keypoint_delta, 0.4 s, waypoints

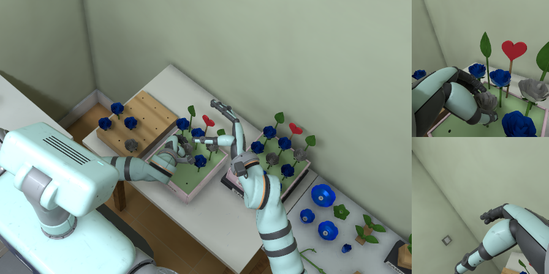R 99 947 560, -90 10 42, 41 -12 90, 81, tips 13 -10 103, 18 89 104, 3 90 105. L 83 1392 725, 58 77 25, 35 5 -94, 35, tips 12 -11 105, 18 -59 106, 3 -58 105. Base. Camera 1537, 9 87 48, 99 -10 0

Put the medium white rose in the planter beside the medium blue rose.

R500500500500500500500500500 L500511500498499504502500496t499498500i500502500m500500500 B500500500
